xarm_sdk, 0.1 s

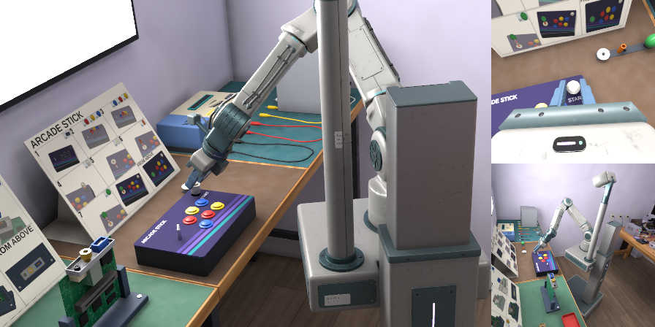R 309 463 95, 33 50 -80, 84 -55 0, 26. Base. Camera -1238 284 867, 90 3 -43, -1 -100 -9
arm.set_servo_cartesian([309.3, 463.4, 94.5, -179.9, -37.0, 56.7])
arm.set_gripper_position(201)
base.move(0.0, 0.0, 0.0)

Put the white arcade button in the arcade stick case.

arm.set_servo_cartesian([309.8, 464.4, 92.4, -179.9, -37.0, 56.7])
arm.set_gripper_position(155)
